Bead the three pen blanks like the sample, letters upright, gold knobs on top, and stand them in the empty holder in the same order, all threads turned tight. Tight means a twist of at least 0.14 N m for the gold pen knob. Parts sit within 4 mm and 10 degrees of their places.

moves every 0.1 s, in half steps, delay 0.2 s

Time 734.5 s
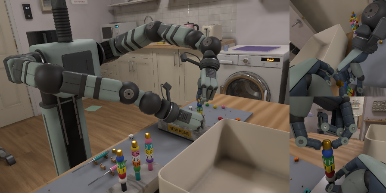C518 R539586420546567558578500438002t513527605i513546606m506537553r492536547e428534410 L540567420474596501502500600008t515477591i516450593m505462553r492465548e511512504

Lt499499499m500500505r500500504
Lm500500504r500500503
Lt500498500m500501504
Li499500500
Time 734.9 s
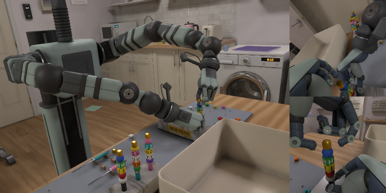C518 R539586420546567558578500438002t513527605i513546606m506537553r492536547e428534410 L540567420474596500502500600019t514483591i515440591m505463559r492466553e511512504

L497496504499488498500
L497494504499470498500
L498492505500444500500
L496494506500418500500e500456538
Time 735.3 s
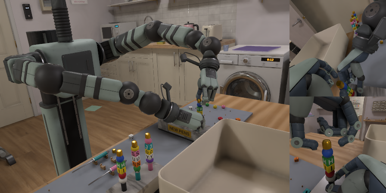C518 R539586420546567558578500438002t513527605i513546606m506537553r492536547e428534410 L540567420474597500499500600017t514481591i514440591m505464562r492466555e511510505

L496496506502404499500
L496498506502400499500
L497498504501398497500
L497498504501398497500
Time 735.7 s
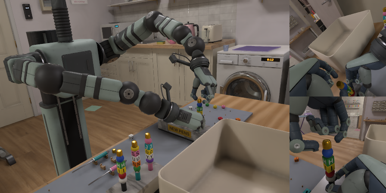C518 R539586420546567558578500438002t513527605i513547606m506537553r492536547e428534410 L540566421477596486447500585017t514481591i514440591m505464562r492466555e511500513

L496498502501398497500
L496500502502396499500
L495502503502408499500t500497500i500503501
L494504501501430497500t500498499i500502500
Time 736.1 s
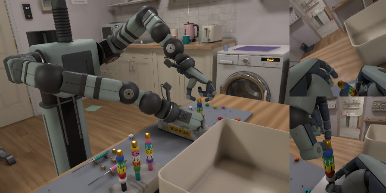C518 R539586420546567558578500438002t513527605i513547606m506537553r492536547e428534410 L541566421493596475404500526017t514481591i514440591m505464562r492466555e502496503

L495504503499454498500t500499500i500501500
Li500501500
Lt500497499i501505499m500500499r500500499
L498498505500500500500t500499500i500501500m500499500r500500501
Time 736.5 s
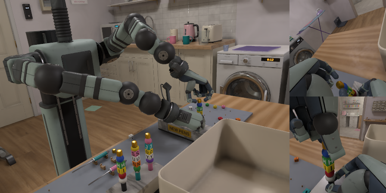C518 R539586420546567558578500438002t513527605i513547606m506537553r492536547e429534410 L541567421507597475404500474014t514479590i514442591m505464562r492466555e489504486

Lt500498499i500502499
L496498502t500498501i500502501r500500501
Lt500496500i500504500
Li500504501
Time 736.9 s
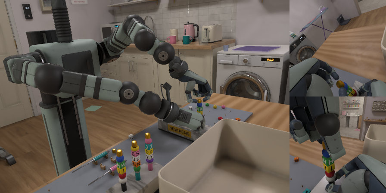C518 R539586420546567558578500438002t513527605i513547606m506537553r492536547e428534410 L541567421507596475404500472012t514478590i514444591m505463562r492466555e489504485

Lt500496500i500505500
Li500505500
Lt500502500i501505500
Lt500503500i501505500
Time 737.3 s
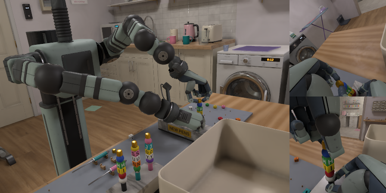C518 R539586420546567558578500438002t513527605i513547606m506537553r492536547e428534410 L541567421507596475404500472006t514474590i515448592m505463562r492466556e489504485

Lt501498498i501503498m500500499r500500499
Lt501492497i501505496m500500497r500500497
Lt501489495i501507495
Lm500500497
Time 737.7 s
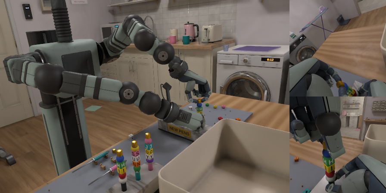C518 R539586420546567558578500438002t513527605i513547606m506537553r492536547e428534410 L541567421507596475404500472005t514476591i516453592m505463562r492466556e489504485

Lt501490496i502509495m500500497r500500498
L499498503500512500500r500500498
L499496503500536500500m500500497r500500498
L502496504500562500500r500500498
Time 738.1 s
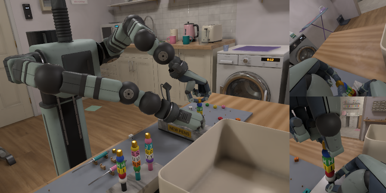C518 R539586420546567558578500438002t513527605i513547606m506537553r492536547e428534410 L541567421507597475404500472003t515473590i516452591m505463559r492466553e489504485

L502496504500582500500
L501496502499594503500m500500498r500500498e572486590
Rt499509497 L500498500499598503500
L499498498498600501500
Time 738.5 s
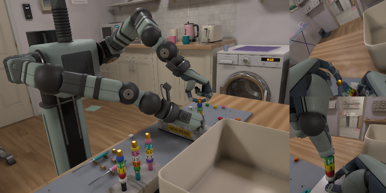C518 R539586420546567558578500438002t514527605i513546606m506537553r492536547e428534410 L541566421497597475401500512003t515473590i518452592m505463556r492466550e498497498

L496496497498600501500m500499498r500499498
L496496497498600501500
L496498497498598501500
L496498500498590501500
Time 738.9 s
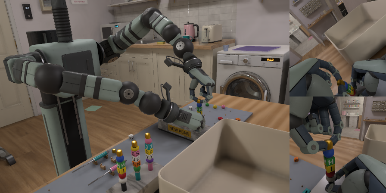C518 R539586420546567558578500438002t513527604i513546606m506537553r492536547e428534410 L540567420481597483433500574003t515473590i518452592m505463554r492466549e509499511

L496498502498576501500t501491496r500499499
L495498503498550501500t500495498i499505497r500499500
L495498503501524502500t499500500i500501500r500500501
Lt499501500i500499500r500501501
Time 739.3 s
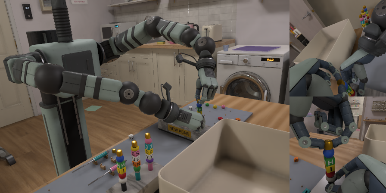C518 R539586420546567558578500438002t513526605i514546606m506537553r492536547e428534410 L540567420475597498492500600003t516473590i518452592m505462553r492465547e512508506

L495500504500500500500r500501500
Lt500501500i501499500
Li501498500
L496498502t499505501i500495500m500500501
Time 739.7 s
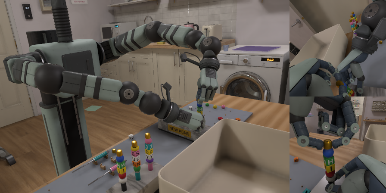C518 R539586420546567558578500438002t513527604i513546606m506537553r492536547e428534410 L540567420474597501502500600005t516474591i518451592m505462553r492465548e511511504

Lt498508500i498490500m500501504r500501504
Li498491500m500500505r500500506
Lt499503499i497494500m500500505r500500506
Lm500500505r500500504
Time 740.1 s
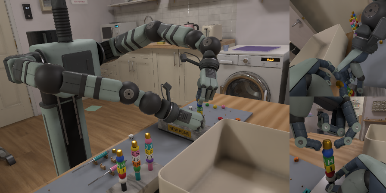C518 R539586420546567558578500438002t513527604i513546606m506537553r492536547e428534410 L540567420474597500502500600012t515479591i518446592m505462554r492466548e511511504

Lt500499500i498499500m500501504r500500503
Lm500501503
Lm500501502r500500501
L497496504500490500500
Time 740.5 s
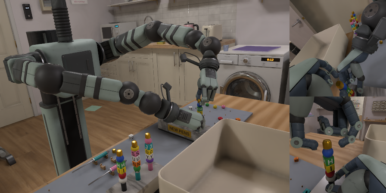C518 R539586420546567558578500438002t513527604i513546606m506537553r492536547e428534410 L540567420474597500502500600017t514482590i515441592m505463560r492466554e511511504

L497494504500470500500
L497492504500444500500
L498494505500418500500
L496496506502404499500
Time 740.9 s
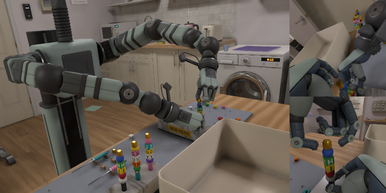C518 R539586420546567558578500438002t513527604i513546606m506537553r492536547e428534410 L540566420474597498492500600017t514481591i514440592m505464562r492466555e512509506

L496498506501398497500e481468498
L497498504501396497500
L497498504501398497500
L497498504501398497500
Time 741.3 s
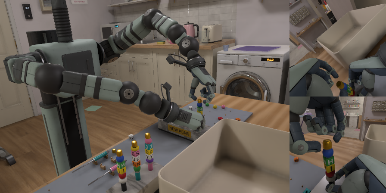C518 R539586420546567558578500438002t513527604i513546606m506537553r492536547e428534410 L540566421480596482432500574017t514481591i514440592m505464562r492466555e510498512

L495500503502396499500
L495502503502408499500t500498500i499501500
L492504502502430499500t500497499i500504499
L495504503500456500500t500498500i500502500
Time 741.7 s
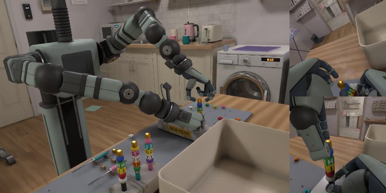C518 R539586420546567558578500438002t513527604i513546606m506537553r492536547e429534410 L541566421498597474400500507017t514481591i514440592m505464562r492466555e498498497

L495502504500480500500t500499499i500502499
Lt501495498i501505498m500500498r500500499
Lt500499500i500501500m500499500r500500501
Lt500498500i500503500r500500499
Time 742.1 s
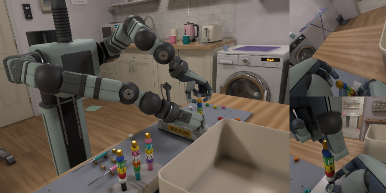C518 R539586420546567558578500438002t513527604i513546606m506537553r492536547e429534410 L540566421507597475404500472013t514479590i514443592m505464562r492466555e489505485

Lt500500501i500501501m500500501r500500501
Lt500497501i500504501
L499498503t500496501i500504501
Li500505500
Lt501497500i501505500
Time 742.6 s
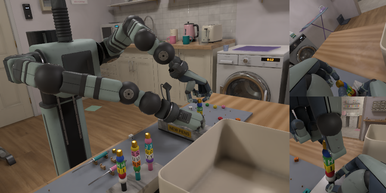C518 R539586420546567558578500438002t513527604i513546606m506537553r492536547e429534410 L540567421507597475404500472009t514476590i515447591m505463562r492466555e489505484

Lt500502500i501506500
Lt500502499i500501499
Lt500497498i500503498r500500499
Lt501492496i501505496m500500497r500500497
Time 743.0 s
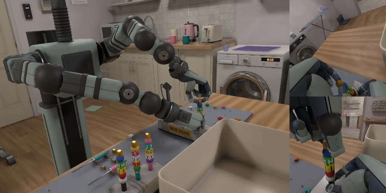C518 R539586420546567558578500438002t513527604i513546606m506537553r492536547e429534410 L541567421507597475404500472004t514474591i515452592m506464562r492466556e488505484

Lt501489495i501508495
Lt501491496
L497498504t501490496i502509495m500500497r500500498
L497498504500512500500r500500498
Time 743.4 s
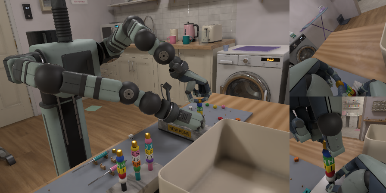C518 R539586420546567558578500438002t512527604i513546606m506537553r492536547e429534410 L541567421507597475404500472003t514473590i515452591m506463560r492466553e489505484

L499498503500536500500m500500497r500500498
L502496504498562501500m500500497r500500498
L502496504498582501500
L501496502498594501500m500500498r500500498
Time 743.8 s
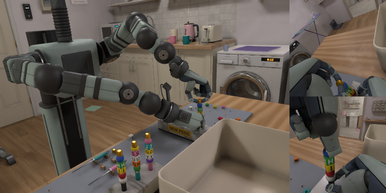C518 R539586420546567558578500438002t513527604i513546606m506537553r492536547e429534410 L541567421503597475401500489003t515473590i517453591m506463557r492466551e492502488

L500496500498598501500
L499496498498598501500
L497498499498600501500m500499499r500499498
L497498499498600501500
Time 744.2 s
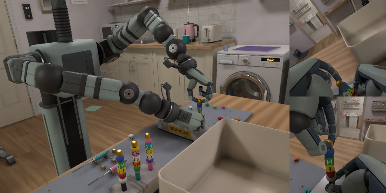C518 R539586420546567558578500438002t514527604i513546606m506537553r492536547e428534410 L540566420486597479416500554003t516473591i517452591m506463554r492466549e505496506

L499498498498598501500
L497498499500590500500
Rt498508498 L496500500500576500500m500500499r500499499
L494500501501552502500t499495498i500505498r500499500
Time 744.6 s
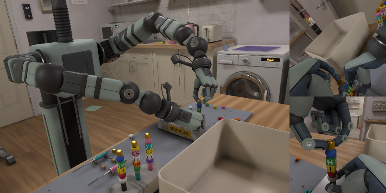C518 R540586420546567558578500438001t513527604i514546606m506537553r492536547e429534410 L540566420475597492471500596003t516473591i517452592m506462553r492465547e511503511

L495500503501524502500t500501500i500501500m500500501r500500501
Li500499500m500500501r500501501
Lt501502501r500501500
Lt500502500i500499499
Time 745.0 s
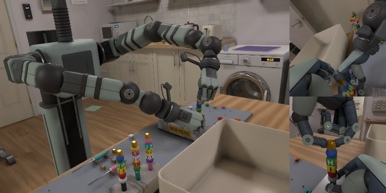C518 R540586420546567558578500438001t513527604i514546606m506537553r492536547e429534410 L540566420474597501502500600003t515473590i516452592m506462553r492464548e511512503

Lt500503500i500499499
Lt500505500i500495499
Lt499508500i499489499m500501504r500501504
Li498489500m500500505
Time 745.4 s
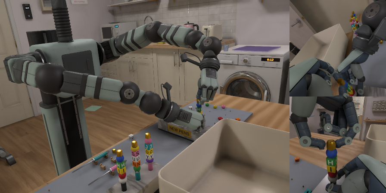C518 R540586420546567558578500438001t513528604i514546606m506537553r492536547e429534410 L540567420474597501502500600007t516475590i516450591m506462554r492465547e511512503

Lt498503500i498494500m500500505r500501505
Lt499500500m500500505r500500505
hold
Lt500497500i500503500m500501503r500500503
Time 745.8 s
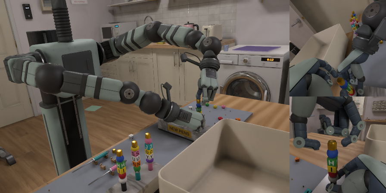C518 R540586421546567558578500438001t513528604i514546606m506537553r492536547e429534410 L540567420474597501502500600018t514482590i514439591m506463559r492466552e511512503

L495496503t500499500i500501500
Lt500495499i500504499m500500499r500500499
Lt500498500i500502500m499500500r499500500
Lr499500500
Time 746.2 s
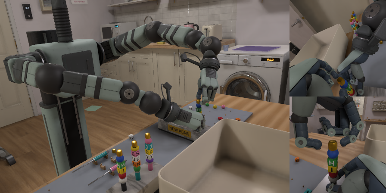C518 R540586421546567558579500438001t512528604i514546606m506537553r492536547e429534410 L540566420474597501502500600015t514480590i514441591m506464562r492466555e511512503

Lt500496499i501505499m500500498r500500498
Lt500501500i500500501m500500501r500500501
Lt500498499i500503499m501500500r501500500
Lt500502501i499498501m500500502r500500502
L494498501
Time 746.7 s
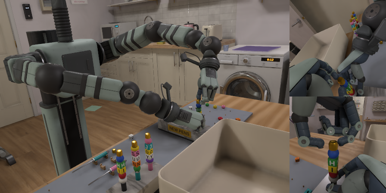C518 R540586421546567558579500438001t512528604i514545606m506537553r492536547e429534410 L540566420474597501502500600009t514476590i515445591m505464561r491466555e511512503

hold
hold
L496498500
hold
Rt500506498i502491496
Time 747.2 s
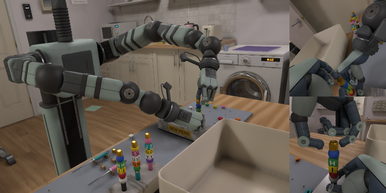C518 R540586421546567558579500438001t512528604i514545606m506537553r492536547e429534410 L540566420474597501502500600011t514477591i514443591m505464562r491466556e511511503

Rt500502499i501497499
Rt500499500i500501500
hold
Rt500499500i499500500
Rt500499500i499500500 L496498502
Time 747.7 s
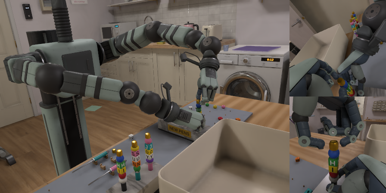C518 R540586421546567558579500438002t512528604i514547606m506537553r492536547e429534410 L540566420474597501502500600011t514477591i514443592m505464562r491466556e511512503

Rt500496500i500502499
Rt500492500i499508499m500500502r500499502
Rt500490500i499514498m500498504r500499504
Ri499513499m500499506r500499504
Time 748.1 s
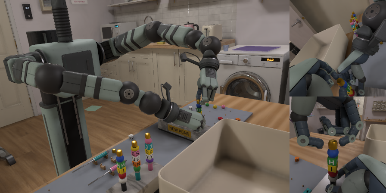C518 R539586420546567558578500438004t512526604i513548606m506537553r492536547e429534410 L540566420474597501502500600011t514477591i514443592m505464562r491466556e511512503

Rt501496500i500507500m500500503r500499505
Rt501500500m499501505r500499504
Ri500499501r500499504
Rm500500504
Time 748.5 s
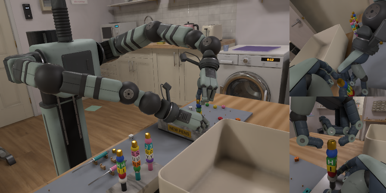C518 R539586420546567558578500438019t512517604i512561604m506536558r492535551e428534410 L540566420474597501502500600011t514477591i514443592m505464562r491466556e511512503

R496496500t500501500
R489488490m500500501
R480478481501502497500e481500485 Le499510494
R480474481511506490500
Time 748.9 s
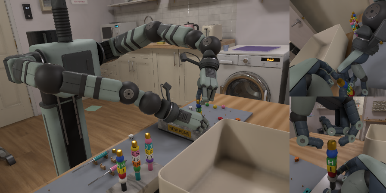C518 R539586420546567558578500438018t513517604i513561605m505536562r492534555e428534410 L540566420474597501502500600011t514477591i514443592m505464562r491466556e511512503

R481476489520508482500
R486474494526512476500
R488474497529512473500
R490478498524510477500
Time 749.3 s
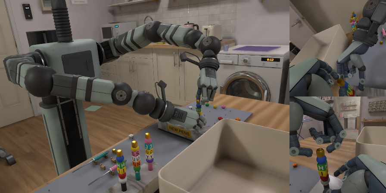C518 R536581417552560561576499435018t513518604i513561605m505536562r492534555e422535405 L540566420474597501502500600011t514477591i514443592m505464562r491466556e511512503

R493486499516508483500
R496490502509504491500
hold
hold
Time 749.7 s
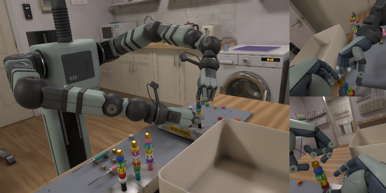C518 R535576416565539565571500429018t513518604i513561605m505536562r492534555e416541401 L540566420474597501502500600011t514477591i514443592m505464562r491466556e511512503

hold
hold
hold
R499500503
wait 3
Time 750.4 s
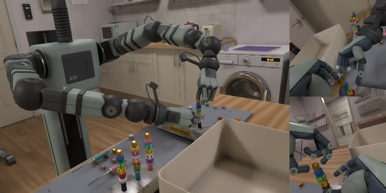C518 R535576416566537565570500429018t513518604i513561605m505536562r492534555e416542401 L540566420474597501502500600011t514477591i514443592m505464562r491466556e511512503

L493502499t500496500i500503500
L491504495t500495500i500505500
hold
L496500502499498498500i500505500
L497498504499482498500t500503500i501505500
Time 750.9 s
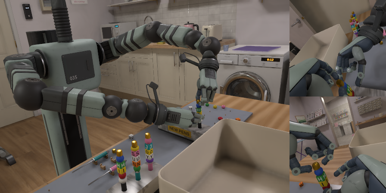C518 R535576416566537565570500429018t513518604i513561605m505536562r492534555e416542401 L539567419474597501502500600008t514475591i514445592m505464562r491466556e511512503

L498498505500462500500i501505500
L500498504500438500500i501505500
L500498504500422500500i500505500
L500498504500414500500i500505500
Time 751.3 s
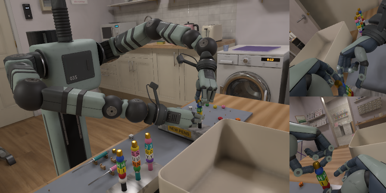C518 R535576416566537565570500429018t513518604i513561605m505536562r492534555e416542401 L539567419474597497488500599005t514475591i515451592m505464562r491466556e511508506

L500498504501412497500t500497499i500502499r500500499
R506498508 L500498504501412497500t501493498i501504497m500500498r500500498
R513498514 L500498504501416497500t501490496i501507495m500500497r500500497
R516498519 L499498503500430500500i502507495
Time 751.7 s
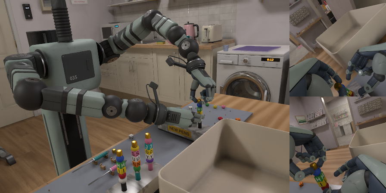C518 R535576416566537565570500429018t513518604i513561605m505536562r492534555e416542401 L540567419480596483433500575004t514476591i516455592m505464562r491466556e509499510

R515498517t500501500i500498500 L499498503500450500500t501491497i502508496m500500497r500500498
Rt500504500i500494500 L500498504500472500500t501492498i501507497m500500497r500500498
Lt500496499i499503499r500500498
R499498503t500504500i500494500 Lt500497500i500503500m500500497r500500498
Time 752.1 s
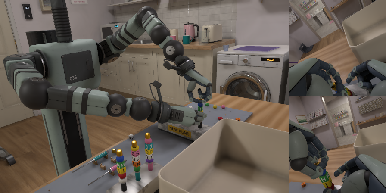C518 R538576419566537565570500429018t513518604i513560605m505536562r492534555e419542403 L540567419491597475406500533000t515469588i518460589m505464559r491466553e503497502

Rt500504500i501494500 Li500503499r500500498
Rt500504500i501494500 Lm500500497r500500498
Ri501494500 Lt501495498i501504497r500499498
Rt499504500i500494500 Lt501494498i501505497m500499498r500499498
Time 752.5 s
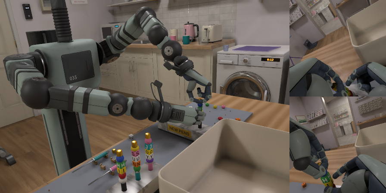C518 R539576420566537565570500429010t513522604i513554606m505536562r492534555e420542403 L540567419492597475404500529000t515469590i516460590m505464556r491466550e502497501

Rt500504500i500498500 Lt501493497i501506496
Rt500501500i500497499 Lt501492496r500499499
Rt501506498i502491496m500500499r500500499 Lt501491496i502507495m500499499r500499499
Rt501512496i503484494m500500497r500500498
